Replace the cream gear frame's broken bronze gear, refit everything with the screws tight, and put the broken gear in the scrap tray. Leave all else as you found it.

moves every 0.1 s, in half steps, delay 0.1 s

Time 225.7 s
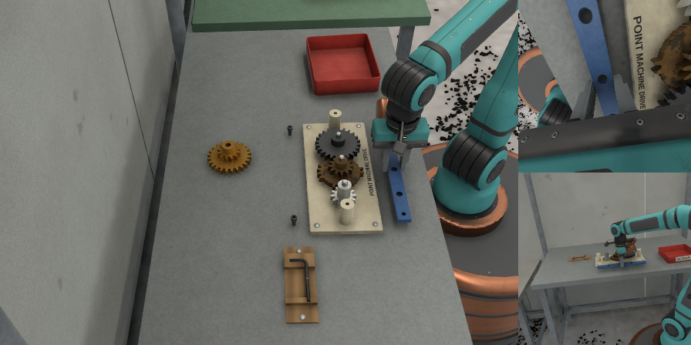C547 R567737474500600500400500500028

R502518501
R502520501
R502516501
R502510501
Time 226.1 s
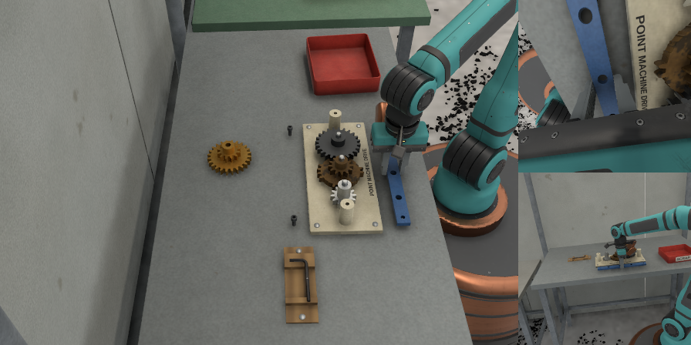C547 R567741474500600500400500500028

hold
R502498501
hold
hold
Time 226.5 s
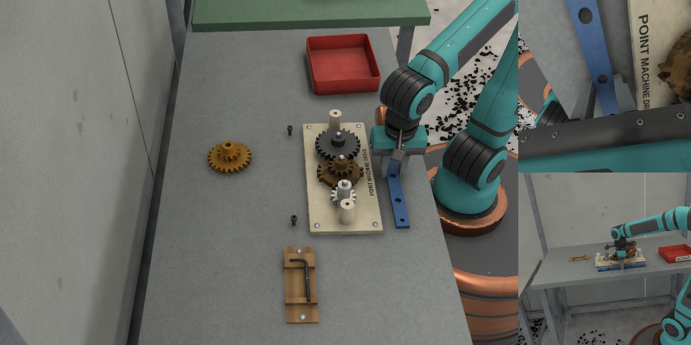C547 R567743474500600500400500500028

R502498501500500500520
hold
hold
hold
R503496499
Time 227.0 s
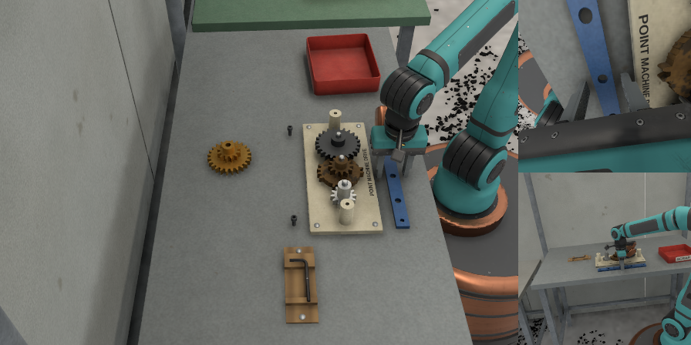C547 R567743474500600500400500500048

R503490499
R502476501
R502456501
R502438501
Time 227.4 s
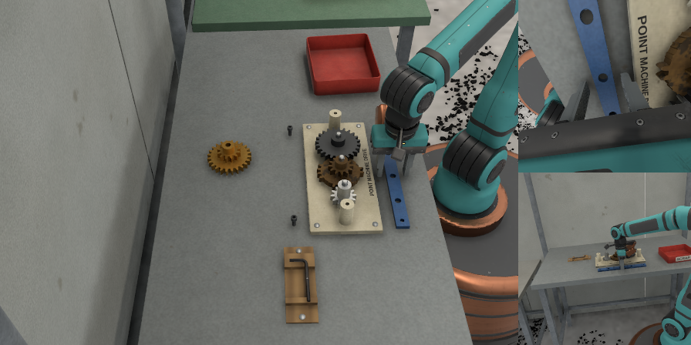C547 R567741474500600500400500500048

R502422501
R497412501
R492410506
R474420515
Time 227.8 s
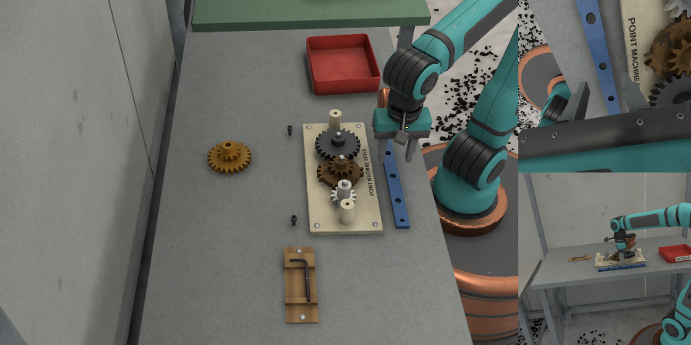C547 R567728474500600500400500500048

R449438528
R419460543
R393480556
R383494561
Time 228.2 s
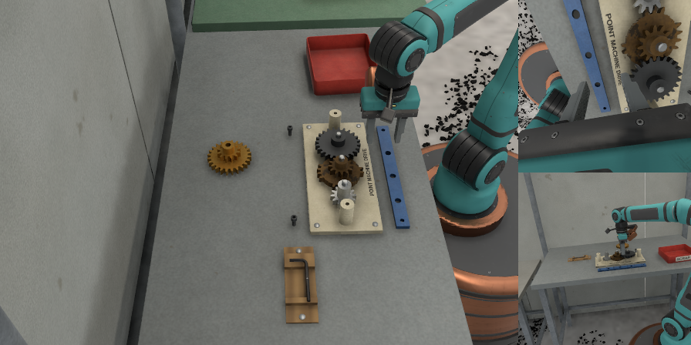C547 R556718480500600500400500500048

R388504558
R411510547
R441512533
R468512519
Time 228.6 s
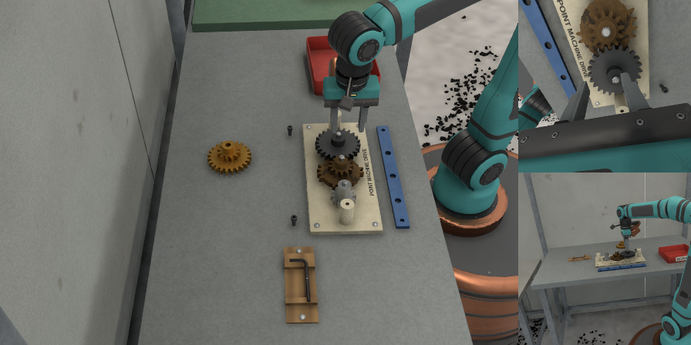C547 R541719487501600500400501500048

hold
hold
hold
hold
R502504501
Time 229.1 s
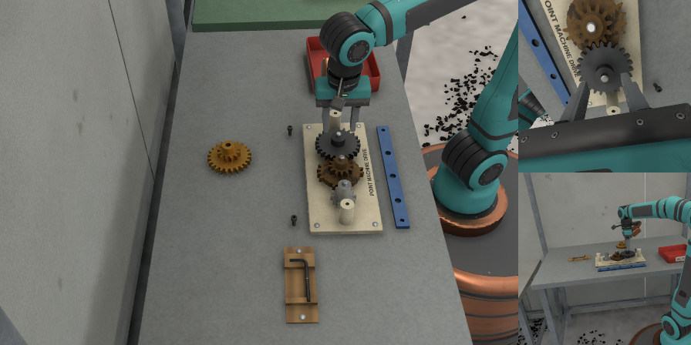C547 R538721489500600500400500500048

R502512501
R502526501
R502536501
R502540501
